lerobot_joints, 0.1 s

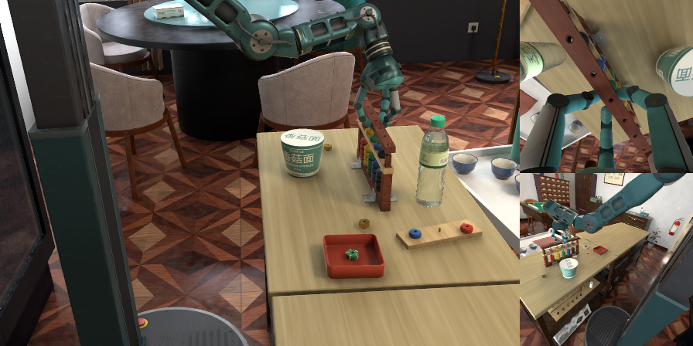R joints -10 39 61 -38 -88 -109, 610 24 967, 0 0 -100, -44 90 0, 24, tips 0 -18 150, 22 13 152, -15 9 149. Torso joints 793. Base. Camera 222 -1224 1492, 6 89 -46, 100 -9 -4
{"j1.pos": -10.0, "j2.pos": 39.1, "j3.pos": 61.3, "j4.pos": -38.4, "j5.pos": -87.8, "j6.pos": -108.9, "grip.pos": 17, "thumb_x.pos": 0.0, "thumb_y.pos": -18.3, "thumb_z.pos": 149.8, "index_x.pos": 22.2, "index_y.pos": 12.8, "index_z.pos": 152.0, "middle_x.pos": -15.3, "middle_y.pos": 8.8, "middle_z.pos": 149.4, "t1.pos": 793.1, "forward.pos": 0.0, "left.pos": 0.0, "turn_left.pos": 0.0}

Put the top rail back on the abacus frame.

{"j1.pos": -10.0, "j2.pos": 38.9, "j3.pos": 59.7, "j4.pos": -38.5, "j5.pos": -86.4, "j6.pos": -107.7, "grip.pos": 6, "thumb_x.pos": 0.0, "thumb_y.pos": -13.6, "thumb_z.pos": 147.8, "index_x.pos": 7.6, "index_y.pos": 4.5, "index_z.pos": 145.5, "middle_x.pos": -8.4, "middle_y.pos": 5.1, "middle_z.pos": 146.4, "t1.pos": 793.2, "forward.pos": 0.1, "left.pos": 0.0, "turn_left.pos": 0.0}
